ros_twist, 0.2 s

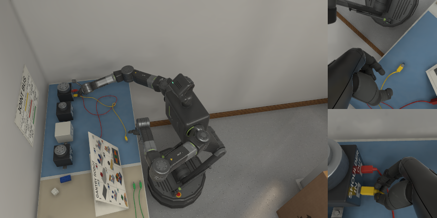R 565 -635 36, 55 -15 -82, -52 -83 -20, 3, tips 14 33 125, 24 52 125, 7 52 126, -10 41 66, -22 39 59. L 342 -72 154, 57 -54 -61, 71 -5 70, 18, tips 15 -23 125, 15 -70 126, 7 -44 74, -10 -40 66, -21 -39 60. Base. Camera 606 848 1652, -28 -54 -79, -90 43 3

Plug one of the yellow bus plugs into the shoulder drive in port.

right_twist: {linear: {x: 0.004, y: -0.002, z: 0.001}, angular: {x: 0.00, y: 0.00, z: 0.00}}
right_gripper: {position: 0.000}
right_thumb: {thumb_x: 0.006, thumb_y: 0.060, thumb_z: -0.014}
right_index: {index_x: -0.005, index_y: -0.027, index_z: -0.009}
right_middle: {middle_x: -0.005, middle_y: 0.007, middle_z: -0.011}
right_ring: {ring_x: 0.000, ring_y: 0.000, ring_z: -0.010}
right_little: {little_x: 0.000, little_y: 0.000, little_z: 0.000}
left_twist: {linear: {x: -0.002, y: 0.000, z: 0.001}, angular: {x: 0.00, y: 0.00, z: 0.00}}
left_gripper: {position: 0.018}
left_thumb: {thumb_x: 0.000, thumb_y: 0.000, thumb_z: 0.000}
left_index: {index_x: 0.000, index_y: 0.000, index_z: 0.000}
left_middle: {middle_x: 0.000, middle_y: 0.000, middle_z: 0.000}
left_ring: {ring_x: 0.000, ring_y: 0.000, ring_z: 0.000}
left_little: {little_x: 0.000, little_y: 0.000, little_z: 0.000}
cmd_vel: {linear: {x: 0.000, y: 0.000}, angular: {z: 0.00}}
